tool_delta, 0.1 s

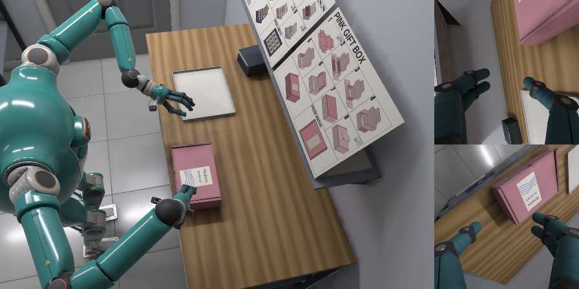R -28 1097 418, 17 89 43, 25 -46 85, 79, tips 0 -49 146, 12 48 147, -12 47 146. L -45 1127 820, 87 42 -26, -40 91 13, 53, tips 0 35 146, 12 -34 147, -12 -34 147. Base. Camera 2120, 6 86 51, 100 -7 0

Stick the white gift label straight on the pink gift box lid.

R481462472483494517501t500499500i500500500m500500500 L471492483497507503501t500500500i500500501m500499500 B500500500
